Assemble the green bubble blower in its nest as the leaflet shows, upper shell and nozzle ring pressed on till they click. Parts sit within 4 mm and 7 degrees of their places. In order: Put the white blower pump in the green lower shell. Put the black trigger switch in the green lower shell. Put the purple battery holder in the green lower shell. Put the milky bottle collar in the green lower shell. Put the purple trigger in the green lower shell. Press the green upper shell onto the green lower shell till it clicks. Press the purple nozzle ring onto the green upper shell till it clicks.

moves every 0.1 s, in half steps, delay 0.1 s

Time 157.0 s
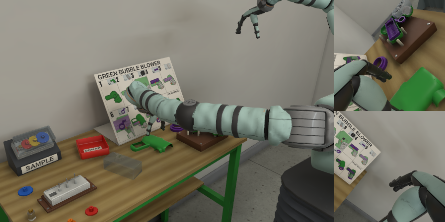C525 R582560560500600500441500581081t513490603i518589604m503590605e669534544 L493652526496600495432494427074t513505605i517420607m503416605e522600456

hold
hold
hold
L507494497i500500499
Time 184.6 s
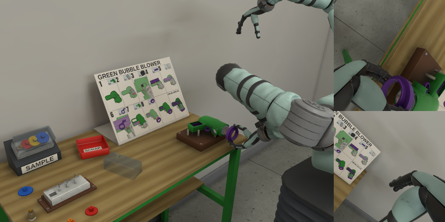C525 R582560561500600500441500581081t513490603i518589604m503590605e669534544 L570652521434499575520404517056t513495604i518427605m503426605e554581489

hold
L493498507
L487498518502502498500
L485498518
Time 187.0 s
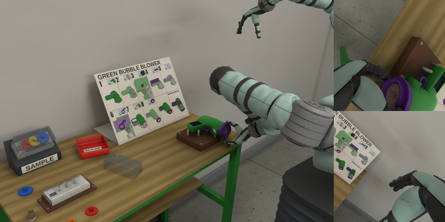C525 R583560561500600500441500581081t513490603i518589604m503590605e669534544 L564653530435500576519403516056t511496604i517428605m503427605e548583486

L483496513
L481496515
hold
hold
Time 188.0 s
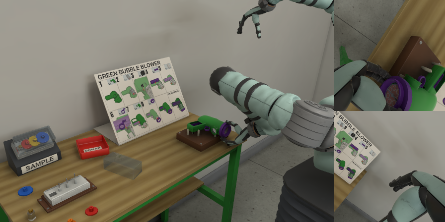C525 R583560560500600500441500581081t513490603i518589604m503590605e669535544 L564653530435500576519403516056t510496604i518428605m503427604e547583486

L481496517
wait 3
L483496513
L488496508
L491498505
L493498503
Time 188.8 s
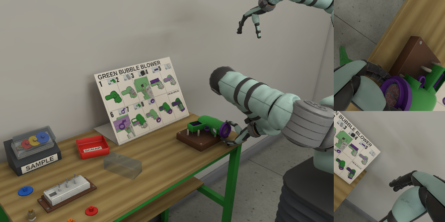C525 R583560560500600500441500581081t513490603i518589604m503590605e669535544 L564653530435500576519403516056t510496604i518428605m503427604e548583486

L496496499
L499496496
L501496492
L504496490
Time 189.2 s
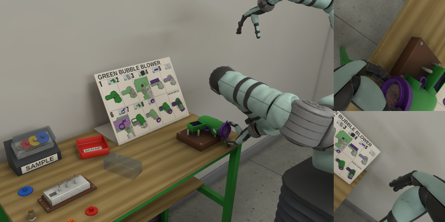C525 R582560561500600500441500581081t513490603i518589604m503590605e669534544 L564653530435500576519403516056t511496604i518427605m503427604e548583486

L503496492
hold
L503496496
hold
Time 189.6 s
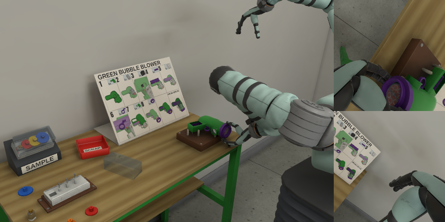C525 R582560561500600500441500581081t513490603i518589604m503590605e669534544 L564653529435499576519403516056t512495604i518427605m503426605e549582486

Lt503464493
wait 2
L498496502
L497496504
L497496504
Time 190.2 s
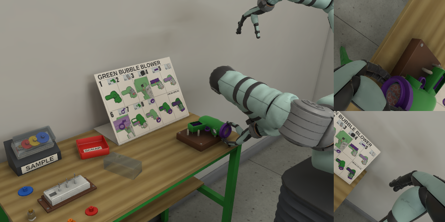C525 R582560561500600500441500581081t513490603i518589604m503590605e669534544 L564653529435499576519403516056t512495604i518427605m503426605e549582486

L498496502
Lt502464493
L496498499
hold
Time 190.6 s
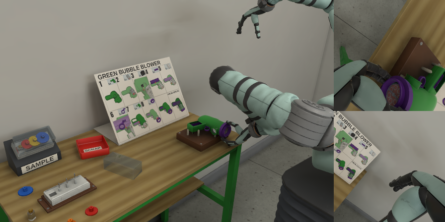C525 R583560561500600500441500581081t513490603i518589604m503590605e669534544 L564653530435500576519403516056t511495604i518427605m503426605e548582486

hold
hold
L501496496
L503496492
L506498489
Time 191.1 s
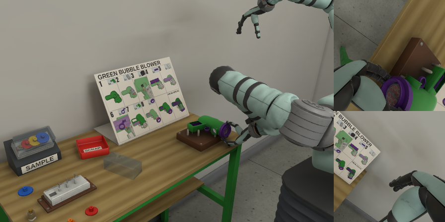C525 R582560561500600500441500581081t513490603i518589604m503590605e669534544 L564653529435500576519403516056t511495604i518427605m503426605e548582486

L508498489
hold
L503496496
L503496496
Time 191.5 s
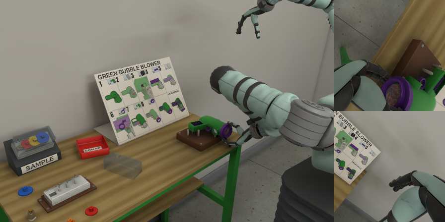C525 R582560561500600500441500581081t513490603i518589604m503590605e669534544 L565653528435499576520403516056t511495604i518427605m503426605e549582487

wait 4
L503498496
hold
hold
L502496500
L500496502500498500500
L499496504500496500500
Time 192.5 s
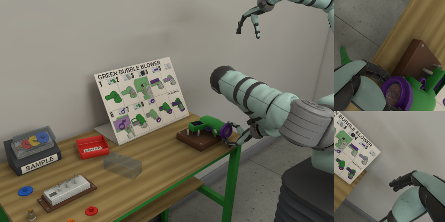C525 R582560561500600500441500581081t513490603i518589604m503590605e669534544 L565653528435499576520403516056t511495604i518427605m503426605e549582487

L497498506
L497498506500498500500
L497496504500496500500
L498496502
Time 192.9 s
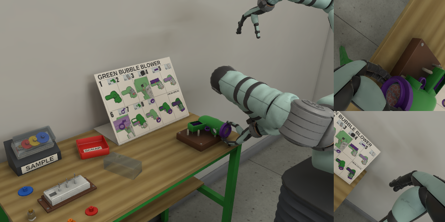C525 R582560561500600500441500581081t513490603i518589604m503590605e669534544 L565653530433499574519403516056t511495604i518427605m503426605e549582487

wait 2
Lt501481499i500512500m500507500
Lt500501500i500501500m500501500
Li500499500m500499500
Lt500501500i500498500m500498500
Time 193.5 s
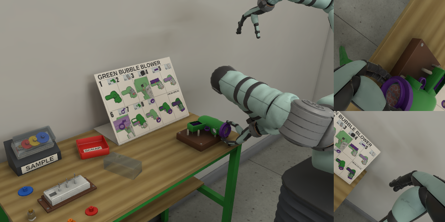C525 R582560561500600500441500581081t513490603i518589604m503590605e669534544 L564653530432499573519403517059t510497604i518426605m503426605e550582487

Lt500501500i500498500m500498500
Lt500502500i500498500m500498500
Lt501508500i500492500m500492500
Lt502506500
Lt502503500i499496500m500496500
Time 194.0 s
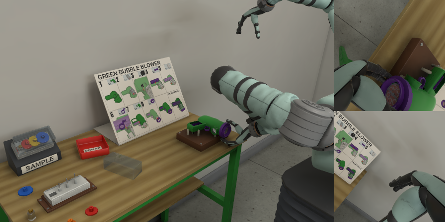C525 R582560561500600500441500581081t513490603i518589604m503590605e669534544 L564653530432499573519403517071t511503604i518419606m503419605e550582487

Lt501499500i499501500m501500500
hold
Li500502500
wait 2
L508498489
L520498477
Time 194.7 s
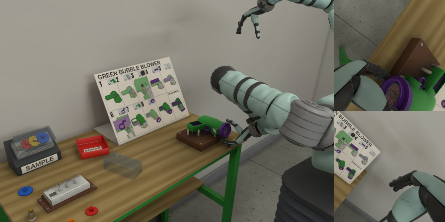C525 R582560561500600500441500581081t513490603i518589604m503590605e669534544 L564653530432499573519403517072t512503604i518419606m504418605e550582487

L535498459
L548498447m499501500
L545498449
L535498459e532502516
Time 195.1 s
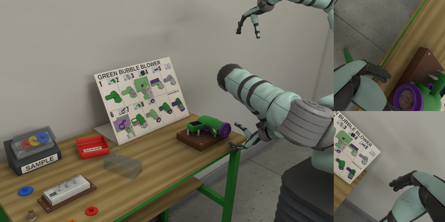C525 R582560561500600500441500581081t513490603i518589604m503590605e669534544 L573653521433499574519403516071t512503604i518419606m503418605e556581490

L520496477
hold
hold
hold
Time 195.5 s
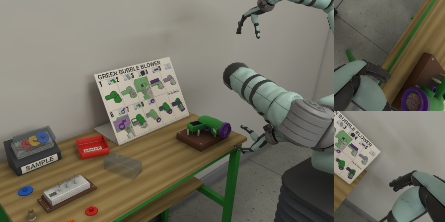C525 R582560561500600500441500581081t513490603i518589604m503590605e669535544 L576653517432499574519403516071t512503604i518419606m503419605e560581492

hold
hold
hold
hold
